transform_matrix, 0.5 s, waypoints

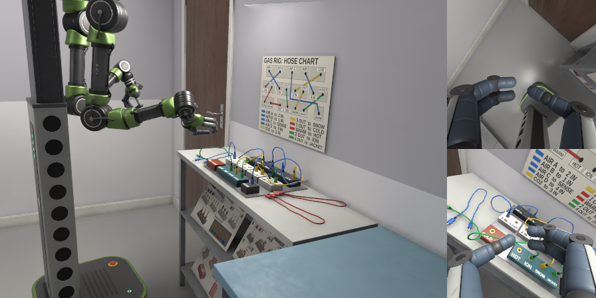R 481 -314 1041, 88 8 -46, 32 -82 48, 16, tips 0 -17 130, 12 16 131, -12 16 131. L 358 341 1058, 11 33 -94, 48 -84 -24, 16, tips 0 17 130, 12 -16 131, -12 -16 130. Base. Camera -301 -1566 1334, 54 80 -24, 83 -55 3
right matrix: 0.337 0.321 0.885 0.481 0.569 -0.818 0.080 -0.314 0.750 0.476 -0.459 1.041; gripper: 0.016; thumb: 0.000 -0.017 0.130; index: 0.012 0.016 0.131; middle: -0.012 0.016 0.131
left matrix: 0.869 0.484 0.106 0.358 0.429 -0.841 0.329 0.341 0.248 -0.241 -0.938 1.058; gripper: 0.016; thumb: 0.000 0.017 0.130; index: 0.012 -0.016 0.131; middle: -0.012 -0.016 0.130
base: 0.000 0.000 0.000

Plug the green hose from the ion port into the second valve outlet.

right matrix: -0.215 0.378 0.900 0.499 0.847 -0.387 0.365 -0.262 0.487 0.841 -0.237 1.040; gripper: 0.017; thumb: 0.000 -0.018 0.130
left matrix: 0.869 0.484 0.105 0.358 0.429 -0.841 0.329 0.340 0.248 -0.241 -0.938 1.058; thumb: 0.000 0.018 0.130; middle: -0.012 -0.015 0.131
